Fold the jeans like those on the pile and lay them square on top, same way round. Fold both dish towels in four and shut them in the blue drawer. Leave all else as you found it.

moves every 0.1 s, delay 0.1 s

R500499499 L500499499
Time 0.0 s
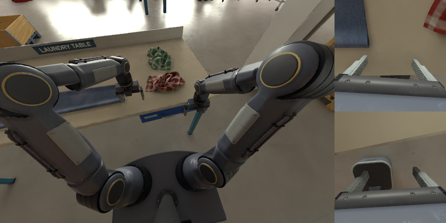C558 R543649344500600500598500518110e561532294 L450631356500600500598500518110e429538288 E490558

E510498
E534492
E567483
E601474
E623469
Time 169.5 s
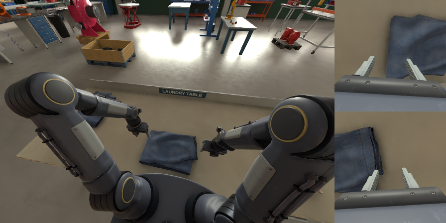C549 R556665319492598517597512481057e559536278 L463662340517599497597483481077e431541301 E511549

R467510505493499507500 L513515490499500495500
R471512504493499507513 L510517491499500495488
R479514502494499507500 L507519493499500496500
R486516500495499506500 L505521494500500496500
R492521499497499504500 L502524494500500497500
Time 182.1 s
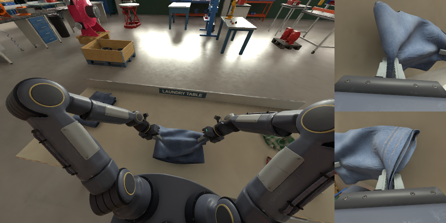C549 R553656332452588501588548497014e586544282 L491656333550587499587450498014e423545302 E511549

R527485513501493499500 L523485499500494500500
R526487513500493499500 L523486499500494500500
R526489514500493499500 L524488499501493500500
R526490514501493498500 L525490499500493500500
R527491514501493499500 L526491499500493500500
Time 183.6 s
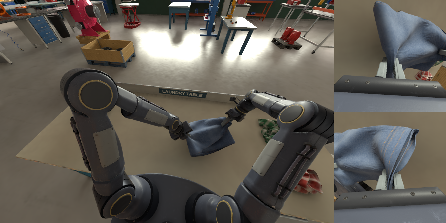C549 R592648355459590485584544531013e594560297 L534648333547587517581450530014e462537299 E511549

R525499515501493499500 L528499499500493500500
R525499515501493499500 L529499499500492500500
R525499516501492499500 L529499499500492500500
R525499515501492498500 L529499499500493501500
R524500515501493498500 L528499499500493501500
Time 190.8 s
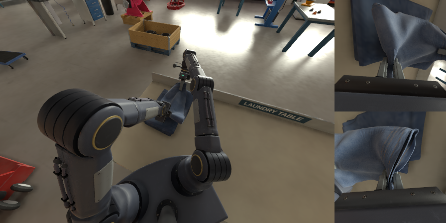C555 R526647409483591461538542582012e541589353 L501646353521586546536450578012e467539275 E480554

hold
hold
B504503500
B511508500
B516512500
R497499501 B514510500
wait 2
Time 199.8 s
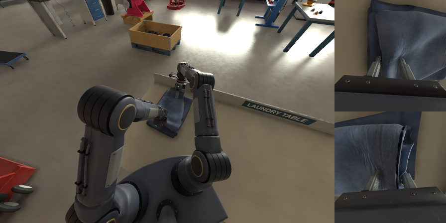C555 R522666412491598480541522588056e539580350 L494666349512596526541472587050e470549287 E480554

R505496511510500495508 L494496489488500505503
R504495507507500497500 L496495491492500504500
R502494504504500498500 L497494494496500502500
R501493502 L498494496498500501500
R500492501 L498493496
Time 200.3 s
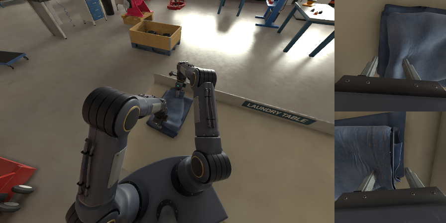C555 R524664416497600493542508590071e538576349 L492663345505599511542488590060e471549287 E480554

R501491500501500500500 L498491496499500500500
R500490500 L498490496499500500500
R500488500501500499500 L498489497499500501500
R500487500 L499489497499500501500
R500486500 L499487498
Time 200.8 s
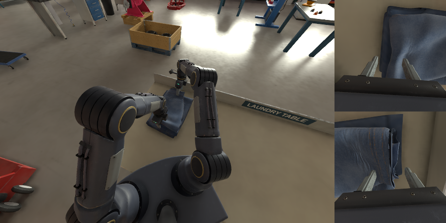C555 R525660417497600494542507590071e538574347 L491659344504600509542491590060e470546284 E480554

R500486499501500500500 L499487498499500500500
R500484500 L499486498
R500484499 L499486498499500501500
R500486499501500499500 L499488498
R499490499 L500491499
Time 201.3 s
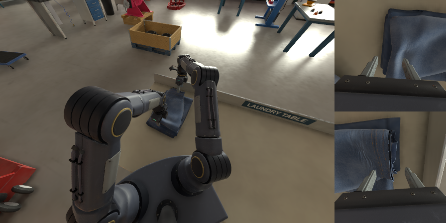C555 R525652417497600495542506590071e539571346 L491652344503600507542492590060e469544282 E480554

R499494499
L499498499
hold
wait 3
R498499497 L499500498
hold
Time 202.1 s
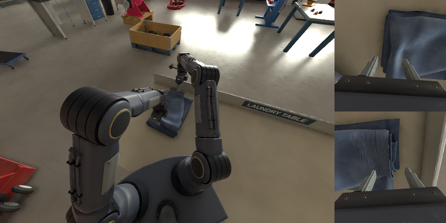C555 R525651418498600495542505590071e538570345 L491650344503600507542493590060e469543281 E480554

hold
L499499499
hold
R499499498500500500491 L499500499499500500493
R498501497 L501501503
R496503495501500500475 L504503508499500500481
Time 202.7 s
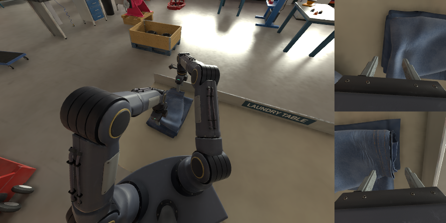C555 R524651417498600495542505590071e538570345 L491651344503600506542493590060e469544282 E480554

R493506494502500499500 L507506512498500501500
R492508493502500499469 L508509513497500501469
R492510493502500499500 L507512513497500501500
R495511494502500499489 L505513510497500501490
R497513496502500499500 L503513505498500501500
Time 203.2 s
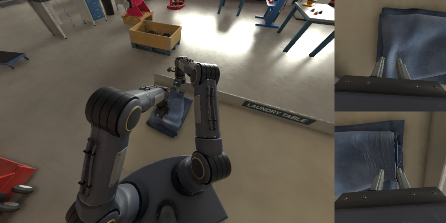C555 R521656414499600498542502591022e537568344 L494656351501600501542499591022e473551290 E480554

R498514498 L501514502499500501500
R499516499501500500500 L499516500
R500517499 L499517499
R500515498 L499514499500500500500
R499511498 L500511498
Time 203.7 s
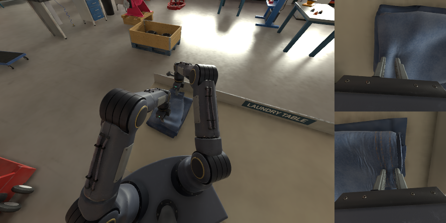C555 R521664414500600500542500591022e536570345 L495664352500600500542500591022e475556293 E480554

hold
hold
R500499498
L499500499
hold
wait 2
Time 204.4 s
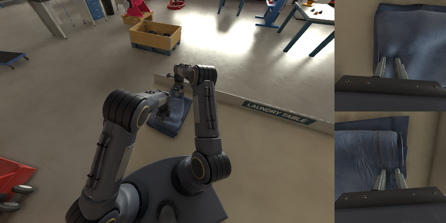C555 R521665414500600500542500591022e536571346 L495666352500600500542500591022e475557294 E480554

R499500499 L500500498
R499501499 L500501498
L500502499
L499503499
R500501498
L499502498
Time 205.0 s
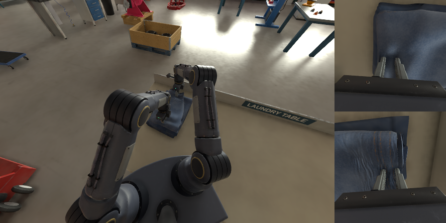C555 R521666414500600500542500591022e536571346 L495667352500600500542500591022e475558295 E480554

L500502499
R499500499
R499501499
L499501498
R500501500 L498501497
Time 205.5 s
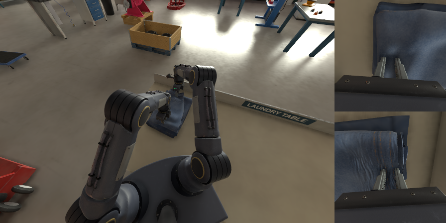C555 R521667414500600500542500591022e536572346 L495667352500600500542500591022e475558295 E480554

R501501501 L498501496
R501501501 L498501496
R501500501 L498500496
R501500502 L497500495
R501500502 L497501495
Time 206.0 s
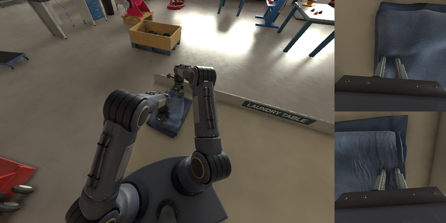C555 R521667415500600500542500591022e536573347 L494668350500600500542500591022e475557294 E480554

R501501501 L498501496
hold
hold
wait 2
R499492499 L500492499
R499483500501499500503 L500483498500500500504
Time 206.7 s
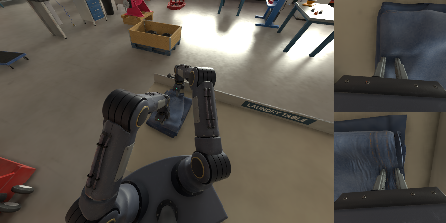C555 R522667416500600500542501591022e536573347 L494667349500600500542500591022e475556294 E480554

R500474499 L500473497
R500471497500500499516 L499470496500500500516
R503469494 L499470494
R508470489500500500512 L499472491500499500522
R514472483 L499474488
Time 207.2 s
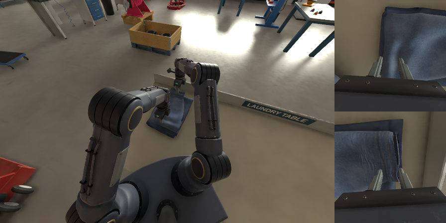C555 R524653414500600500542500591050e538565342 L494653347500600500542500591049e472549287 E480554

R517474480500500500505 L499476486500500500506
R516479481 L499482488
R512486485 L499489490
R506493492 L499495495
R502497497
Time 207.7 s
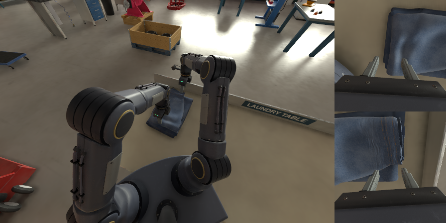C555 R530644407500600500542500591055e543556335 L493646343500600500542500591055e470544281 E480554

hold
hold
R500499494500502500500 L490499495500502500500
R501499490500505500500 L479498491500505500500
R502498485500507500500 L465498487501507500500
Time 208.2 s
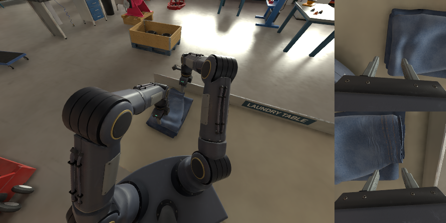C555 R531644405500600500545500589055e544555334 L489645341500600499545501589055e467542280 E480554

R502497483500509500500 L459498484501509500500
R503497481500510500500 L454497483500510500500
R504497481500510500500 L454497483500510500500
R504498481500510500500 L454498483500509500500
R503498481500510500500 L453498483500510500500
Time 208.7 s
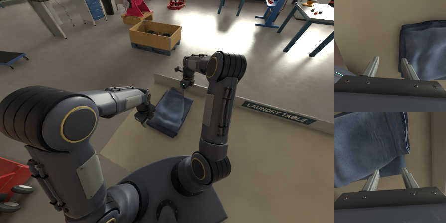C555 R533644397500600500559500581055e546549328 L467645334500600500559500581055e453536274 E480554

R503498481500510500500 L454498483500510500500
R503498481500510500500 L454498483500510500500
R503498481500510500500 L454497483500510501500
R503497482500510500500 L454497483500510501500
R504498481500510500500 L455498483500509500500
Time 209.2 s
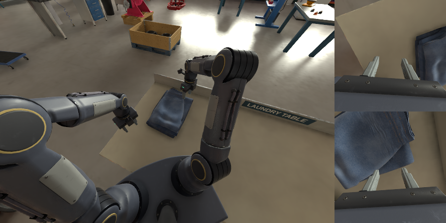C555 R535643388500600500572500569055e547544322 L444644325500600500573500569055e438533267 E480554

R504498481500510500500 L454498483500509500500
R504498481500510500500 L454498484500510500500
R503498482500509500500 L455497484500510501500
R503498482500509500500 L455498483500510501500
R504498481500510500500 L455498483500510500500
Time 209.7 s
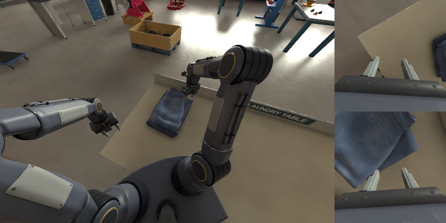C555 R537643379500600500583500555055e549539315 L421643317500600500584500555055e426532258 E480554

R504498481500510500500 L455498483500510500500
R504498482500510500500 L455497484500509500500
R504498482500510500500 L456498484500509501500
R504498482500509500500 L457498484500509501500
R503498485500507500500 L465498487500508501500
